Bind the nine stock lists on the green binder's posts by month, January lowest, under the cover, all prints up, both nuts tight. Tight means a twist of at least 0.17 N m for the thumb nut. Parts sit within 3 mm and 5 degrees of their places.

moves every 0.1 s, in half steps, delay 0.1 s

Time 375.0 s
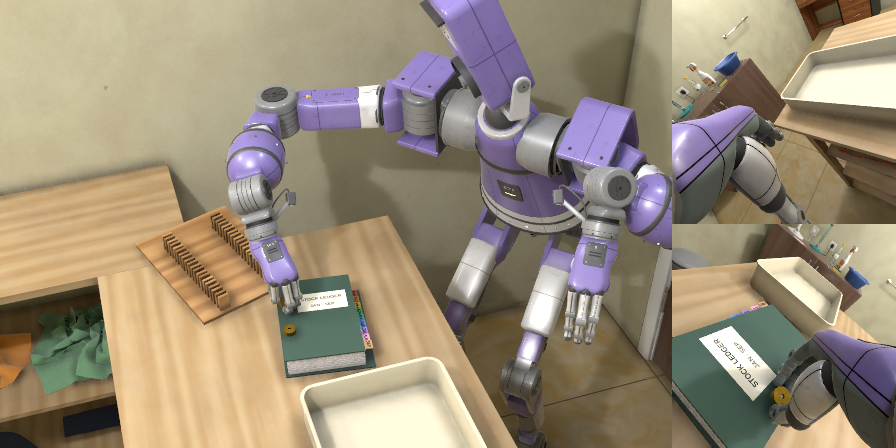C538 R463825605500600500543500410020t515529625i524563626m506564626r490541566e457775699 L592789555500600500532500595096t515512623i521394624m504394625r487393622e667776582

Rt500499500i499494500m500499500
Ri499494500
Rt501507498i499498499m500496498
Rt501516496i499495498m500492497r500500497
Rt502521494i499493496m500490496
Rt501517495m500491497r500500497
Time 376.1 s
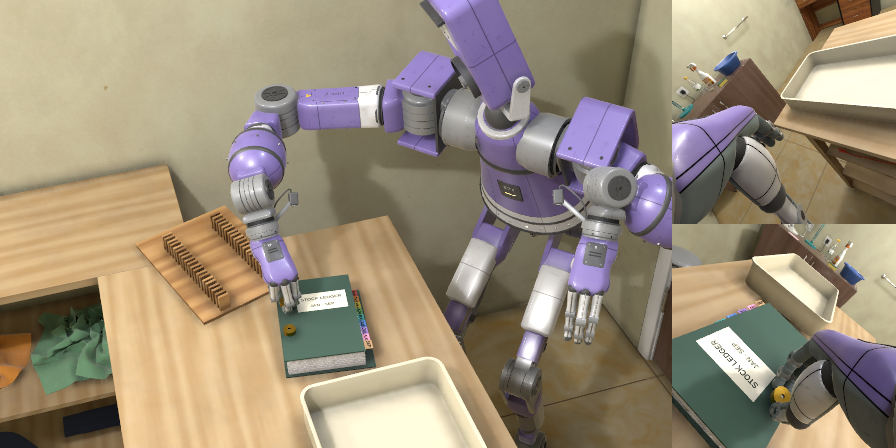C538 R463825605500600500536500407016t514530624i524560625m507563626r490541560e457774700 L592789555500600500532500595096t515512623i521394624m504394625r487393622e667776582

R500500500500518500500
Rt504517495m499490496r500501498
R498500500t505519494i498492497m499489495r500501498
R498500500500502500500t506521493i498491497m499488495
R498500500500514500500t506523492i498490496m500487494r500501499
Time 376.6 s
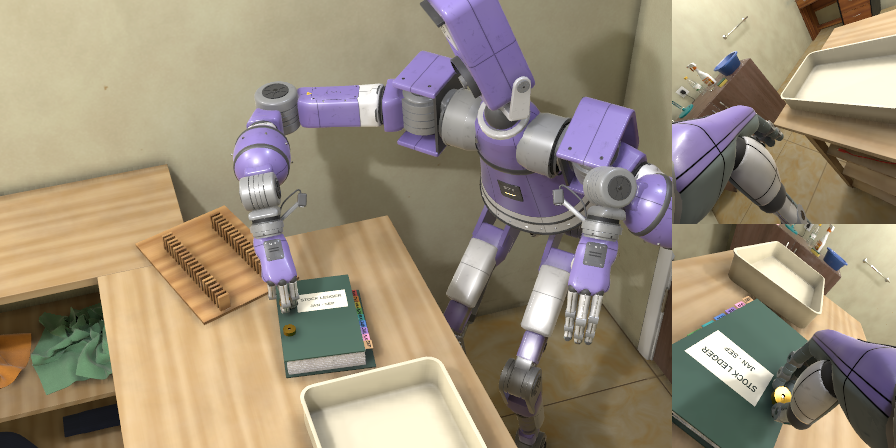C538 R463825605500600500526500403015t513531624i524559625m506562625r490542556e457774701 L592789555500600500532500595096t515512623i521394624m504394625r487393622e667776582

R498500500500524500500m500488495
R498500500500526500500
R498500500498522500500
hold
R498498500500506500500t510523492m499487495
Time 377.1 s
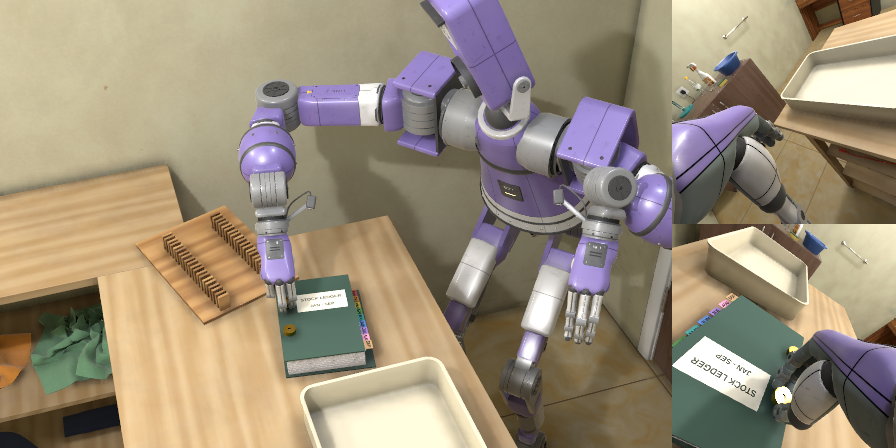C538 R463825605501600499509499400015t511531624i524559625m506563625r490543556e457774703 L592789555500600500532500595096t515512623i521394624m504394625r487393622e667776582

hold
hold
R498500500500508500500
R498500500500518500500e500494500
R498500500500526500500t511523492
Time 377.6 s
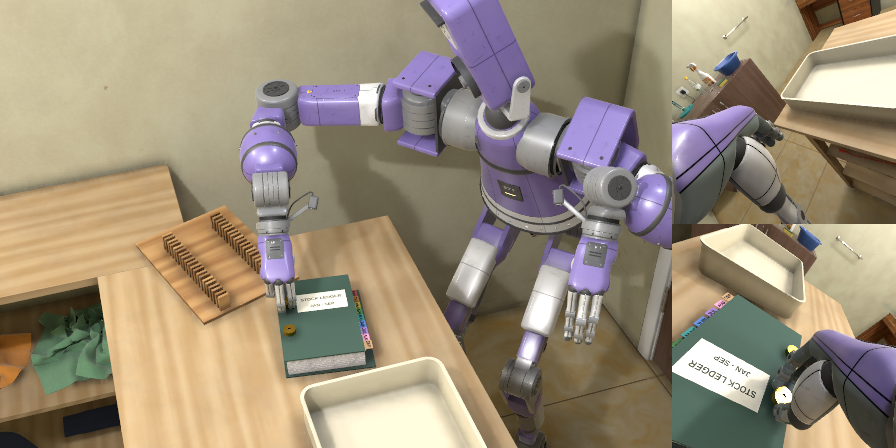C538 R463825605501600500502500400014t511531624i524559625m505562626r490543556e457773703 L592789555500600500532500595096t515512623i521394624m504394625r487393622e667776582

R498500500500532500500
R498500500500534500500t513523492
R498500500500534500500
R498500500500530500500
R498500500502524500500
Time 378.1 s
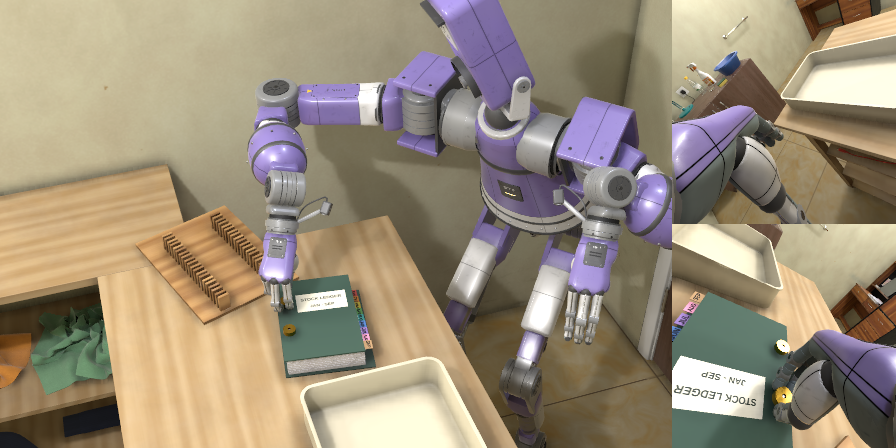C538 R463825605501600499475499403015t511531624i524559625m505563626r490543556e457773703 L592789555500600500532500595096t515512623i521394624m504394625r487393622e667776582

R498500500502514500500t514523492i497490497m500487494
hold
hold
R498500502
R498500502500504500500t515524492i497490496
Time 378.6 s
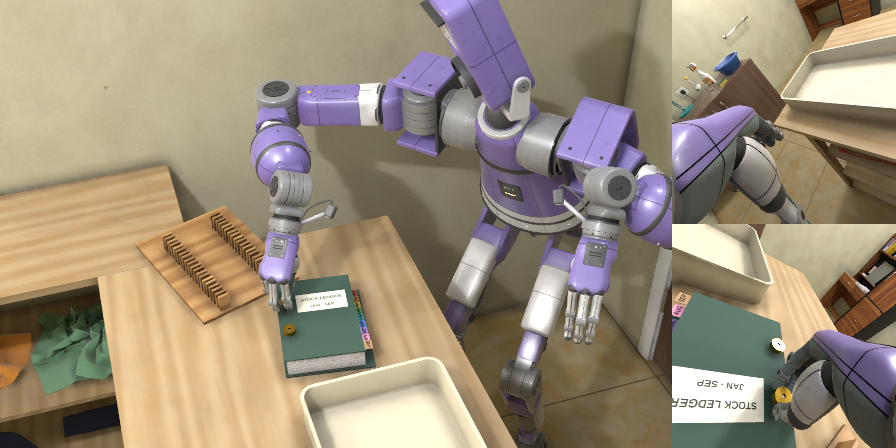C538 R463825605500600500470500405015t511531624i524559625m506563626r490543556e457774703 L592789555500600500532500595096t515512623i521394624m504394625r487393622e667776582

R498500502500510500500
R498500502500520500500
R498500500500530500500
R498500500502534500500e497494483
R498500502502532500500
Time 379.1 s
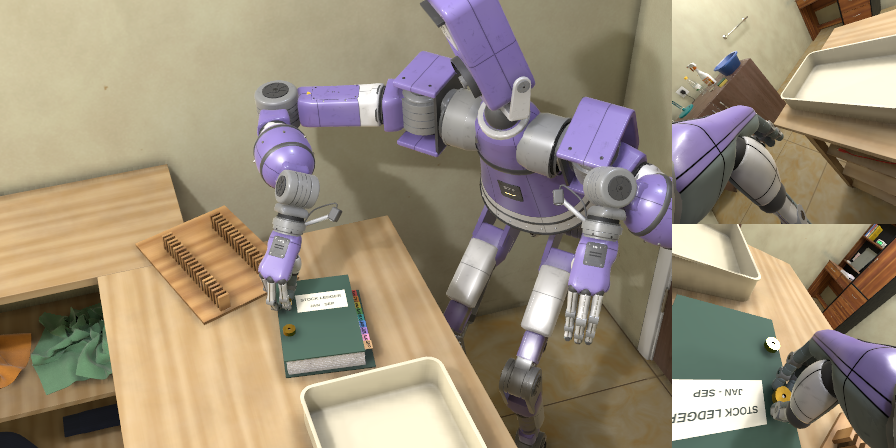C538 R463825604501600499453500412008t524536623i523557625m506563626r490543556e457774700 L592789555500600500532500595096t515512623i521394624m504394625r487393622e667776582

R495500503502526502500t494518493i498491497m500486495
R499500504500516500500
Ri499492497
Ri499491497m499489495
Rt491509497
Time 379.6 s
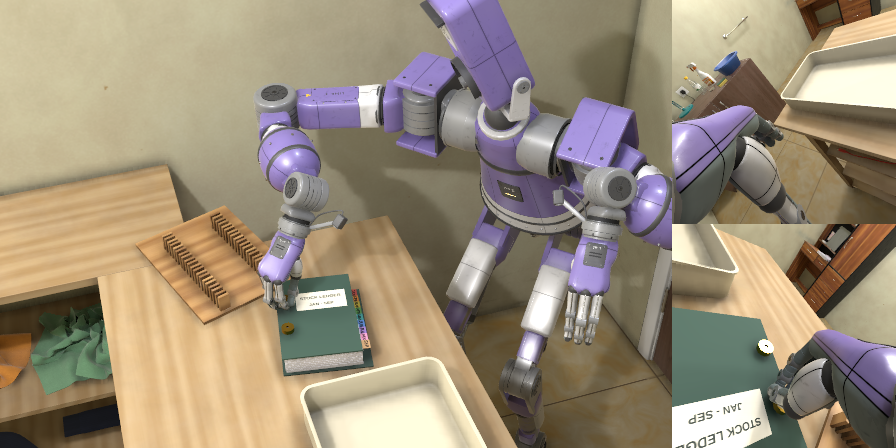C538 R463825604500600499442499419000t527546620i523555625m505558625r490543556e457773698 L592789555500600500532500595096t515512623i521394624m504394625r487393622e667776582

R501500506t494508497
Rt493501500i500497499m500494497r500499502
Rt491487503i501508500m501505499r500498506
R501500504t489477504i501515501m501512500r500498508
Rt488474504i501515501m501513500r500500507
Rt487473504i500510501r500499505
Rt488480501m500503500
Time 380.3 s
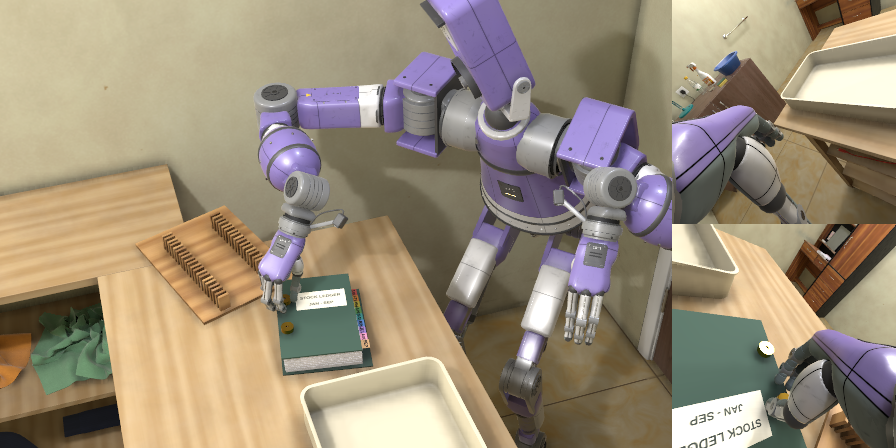C538 R462824605500600499442500419033t516523624i524571626m506571625r490541565e457773699 L592789555500600500532500595096t515512623i521394624m504394625r487393622e667776582

Rt496494500r500499501
Rt501503500
R500496500t504507500
R500492500
R500480500500498500500
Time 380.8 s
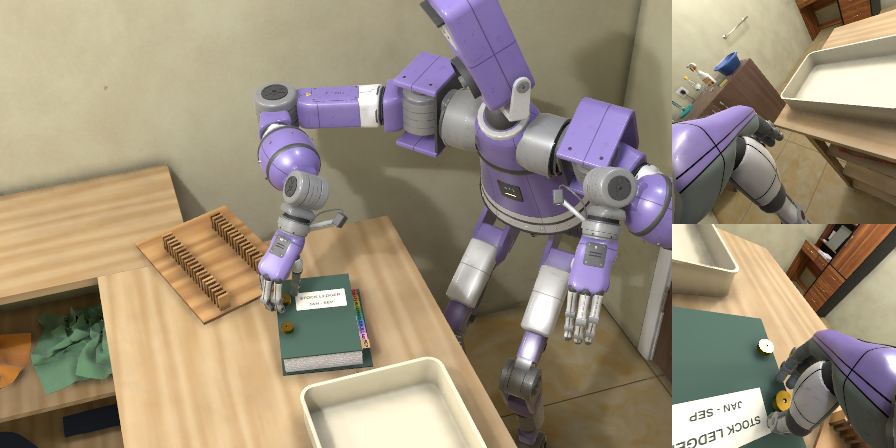C538 R462824605500600500442500419036t515521624i524571626m506572625r490540566e457773699 L592789555500600500532500595096t515512623i521394624m504394625r487393622e667776582

R500472498500494500500
R501476494500486500500
R500486488500474500500
R501496482500458500500
R502500478500444500500
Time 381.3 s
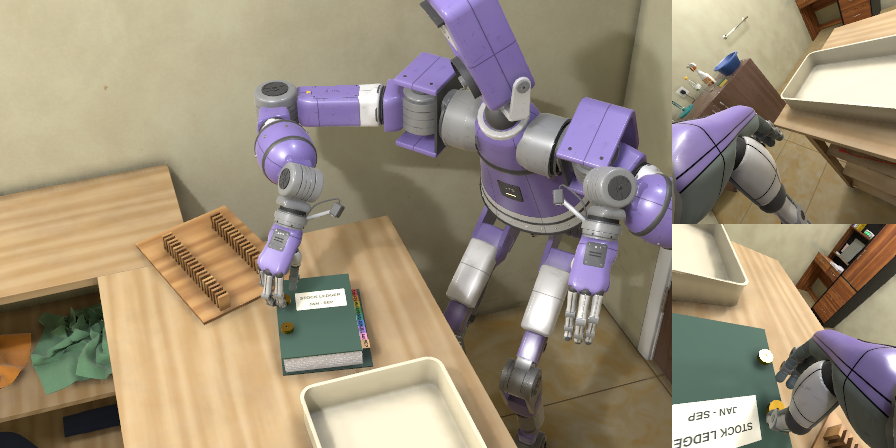C538 R463819603500600500459500409035t515522624i524571626m506571625r490540566e457772699 L592789555500600500532500595096t515512623i521394624m504394625r487393622e667776582

R503500476500438500500
R503498472500434500500
R503500472498436502500e499500475
R501502474498436502500e499500463
R501500474500434500500
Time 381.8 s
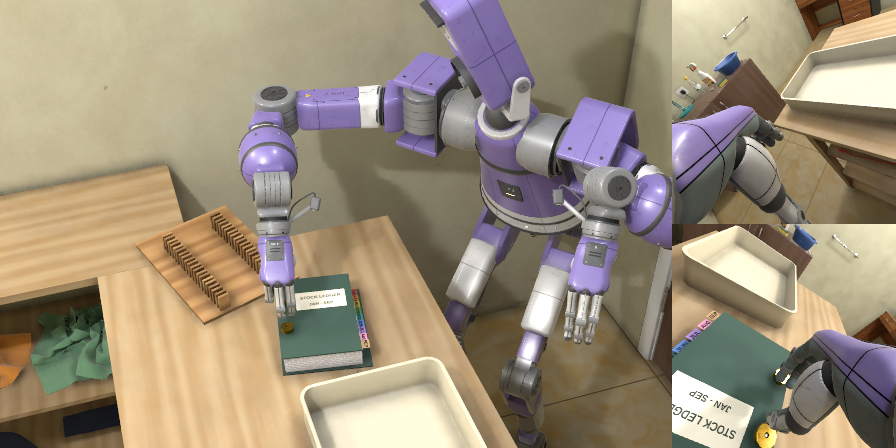C538 R464819596500600500515500401035t515522624i524571626m506571625r490540566e457772693 L592789555500600500532500595096t515512623i521394624m504394625r487393622e667776582

R503500474500434500500
R503502474500436500500
R503500474500436500500
R503500474500438502500
R503500476500444502500
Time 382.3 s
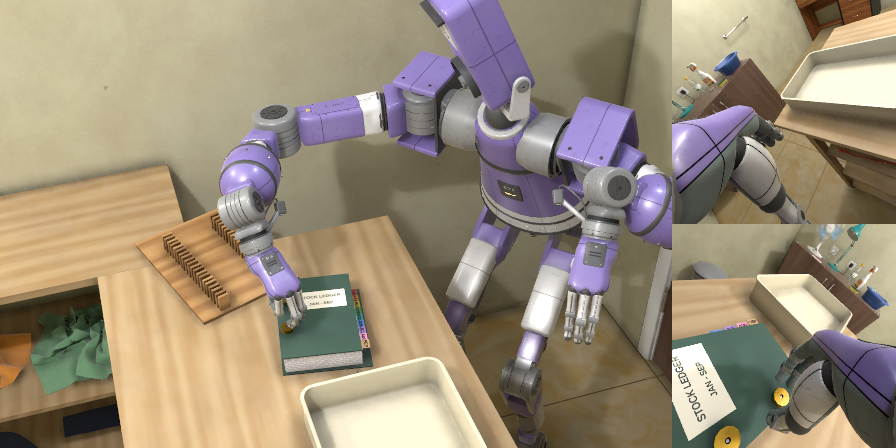C538 R464819589501600500567500426035t515522624i524572626m506571625r490540566e458776676 L592789555500600500532500595096t515512623i521394624m504394625r487393622e667776582

R503502484500458500500
R502502490500474500500e510496467
R501502496500488502500
hold
R500502500500500500500
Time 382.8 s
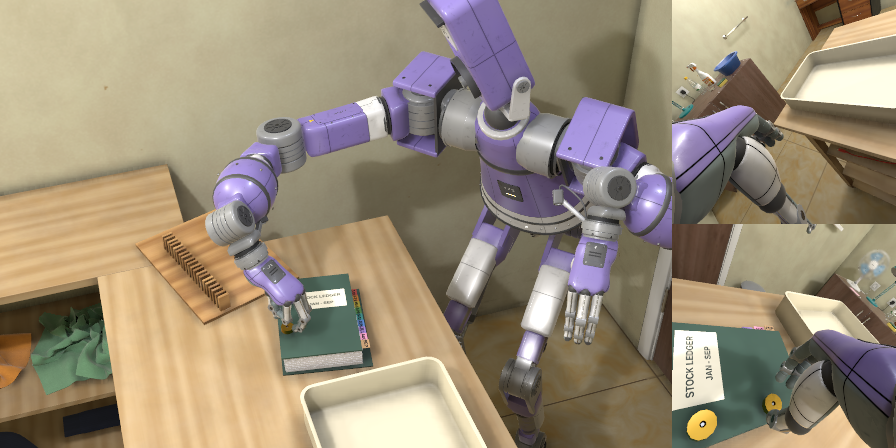C538 R465820586500600500582500443035t515522624i524572626m506571625r490540566e461775668 L592789555500600500532500595096t515512623i521394624m504394625r487393622e667776582

hold
R498502500500498500500i500499500
R498508502500490500500t500505499i500496499m500498500r500500499
R500516502500478500500t500501500i500499500m500499500r500501500
R500522500500472500500t500505499i500497499m500498499r500500499
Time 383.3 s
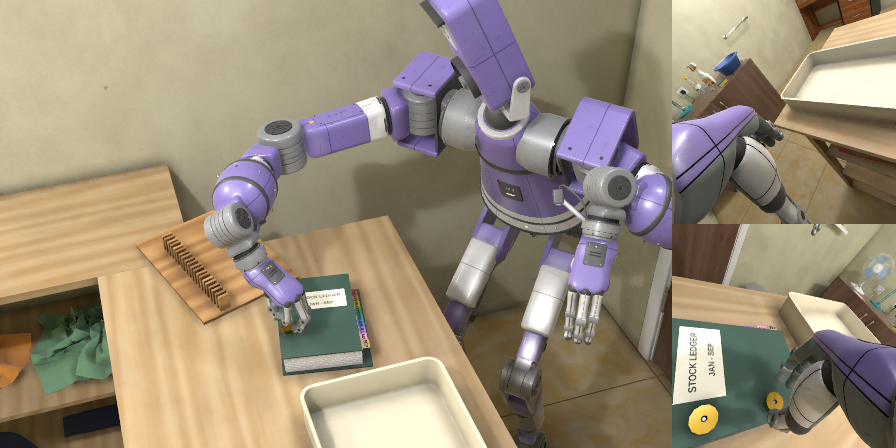C538 R465821587501600500586499449030t515524624i524569625m506570625r490540566e462776666 L592789555500600500532500595096t515512623i521394624m504394625r487393622e667776582

R500522500500472500500t500499500i500501500m500500501r500500501
R500516500500474500500
R500506500500476502500m500501501
hold
R500500500
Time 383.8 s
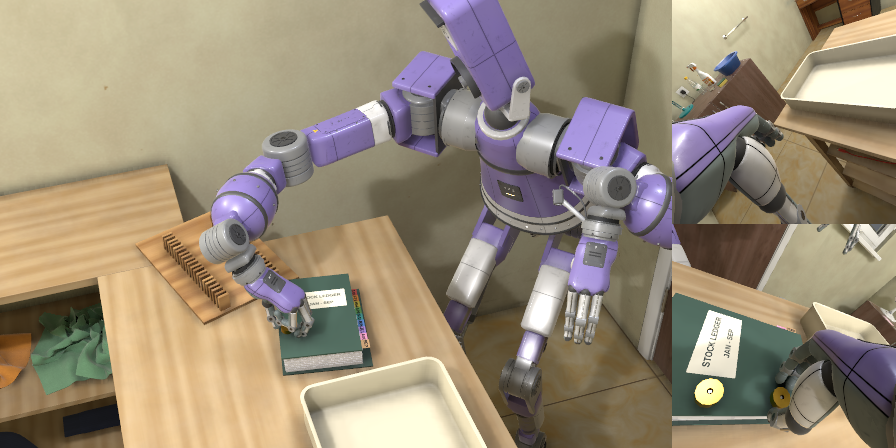C538 R465825587500600500595500468031t515524624i524570625m506571626r490540566e465778659 L592789555500600500532500595096t515512623i521394624m504394625r487393622e667776582

R498500502502500500500
Rt500504500i500496500m500494499
hold
Ri500496500
Rt500503500i500496500m500496500
